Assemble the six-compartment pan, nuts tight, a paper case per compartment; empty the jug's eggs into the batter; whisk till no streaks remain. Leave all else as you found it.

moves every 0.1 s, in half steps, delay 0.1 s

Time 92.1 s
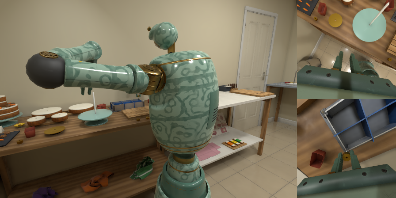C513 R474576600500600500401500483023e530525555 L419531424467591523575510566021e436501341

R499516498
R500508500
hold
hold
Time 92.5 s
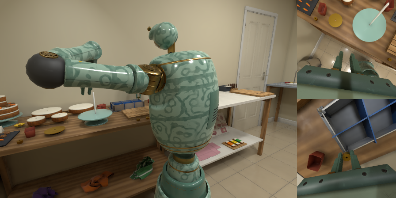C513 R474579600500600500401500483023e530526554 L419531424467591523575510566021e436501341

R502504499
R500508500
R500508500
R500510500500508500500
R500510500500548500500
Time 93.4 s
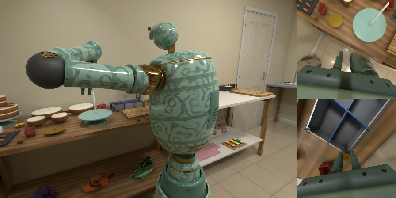C513 R473579600500600501413500550022e529526554 L419531424467591523575510566021e436501341

R503510501497618499500
R503510501497618499500e503496503
R502510499497620499500e503496503
R504510499496618499500e501500502
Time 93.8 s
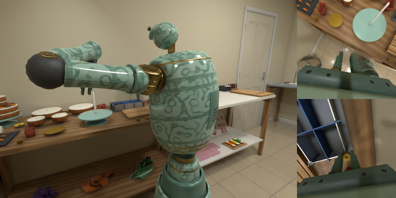C513 R473579600500600501484499599022e530525555 L419532424467591523575510566021e435502341

R504510499496620499500
R504510499496620499500
R503510497496618499500
R503508497496618499500
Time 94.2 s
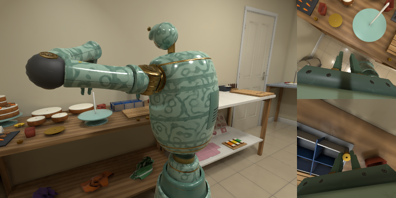C513 R473579600500600501568499574022e530524554 L419531424467591523575510566021e435502341

R503508497496618499500
R503508495496618501500
R503508495496620501500
R503508495496618501500e504496505
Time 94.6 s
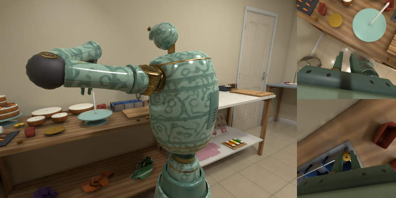C513 R474579601500600501600500494022e530524555 L419531424467591523575510566021e435502341

R501508496496620499500e502492499
R501508496496620499500
R501508496496612501500
R499508496498570501500
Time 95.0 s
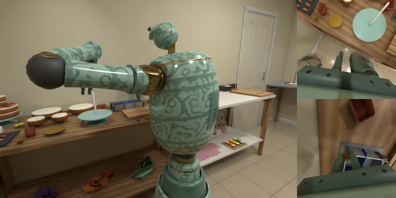C513 R474580600500600501550501413022e531523556 L419531424467591523575510566021e435502341

hold
R499508496498504501500
hold
R499506496498492501514
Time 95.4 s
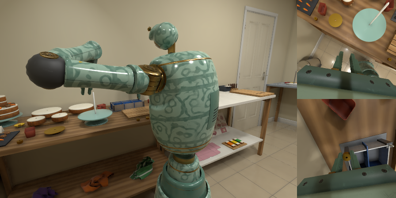C513 R474580600500600501540501409022e531523556 L419531424467591523575510566021e435502341

R499502496500452500500
R499494498500408500500
R500490500500388500500
R500496500501386502500
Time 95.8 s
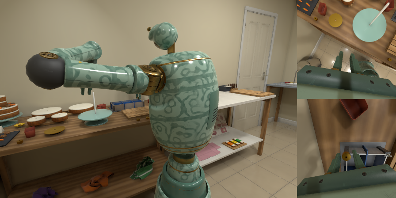C513 R474579600500600500577500436036e530523555 L419531424467591523575510566021e435502341

R500500500503384501500
R502500499503386501500
R502500499502386499500
R500498500502384499500
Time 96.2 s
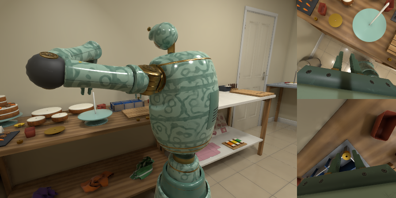C513 R474579600500600500598500518036e530524555 L419531424467591523575510566021e435502341

R500498500503384501500e498498501
R499500498501384502500
R502500499500384500500
R501500497502386499500
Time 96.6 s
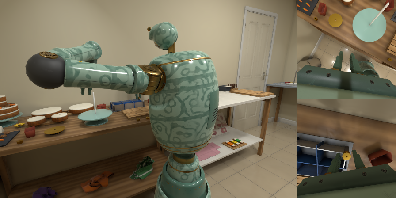C513 R474579600500600500539500592036e530524554 L419531424467591523575510566021e435501341

R499498498503386501500
R500500500503386501500
R502500499503384501500
R502498499503386501500
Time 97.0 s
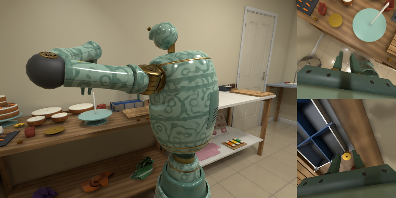C513 R474579600500600500464500593036e530526554 L419531424467591523575510566021e435501341

R499498498503386501500e501498504
R499500498502386499500
R502500499502386499500
R502500499501386502500
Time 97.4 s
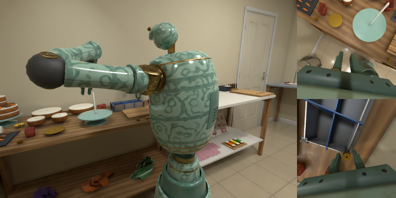C513 R474579600500600500406500534036e530526554 L419531424467591523575510566021e435502341

R502498499501384502500
R502498499503400501464
R500500500500482500500
R500500500499568498500
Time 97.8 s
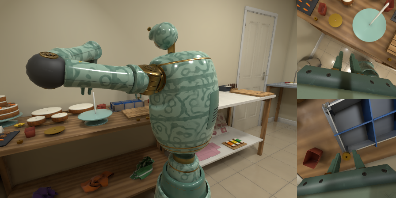C513 R474579600500600500408500462036e530527554 L419531424467591523575510566021e435502341

R500498500499608498500
R502498499498616501500e506492506
R500498500498616501500
R500498500497614499500
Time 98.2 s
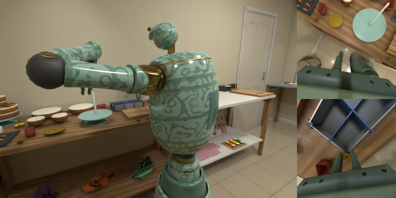C513 R474579600500600500408500539024e530525554 L419531424467591523575510566021e435501341

R500498500497614499500
R502498499499616498500
R502498499497614499500
R502498499497614499500
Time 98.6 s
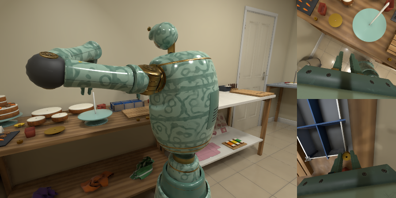C513 R473579600500600501471499596024e530525554 L419532424467591523575510566021e435501341

R502498499497614499500
R502498499497616499500
R502498499497616499500e503490501
R501498497498614501500
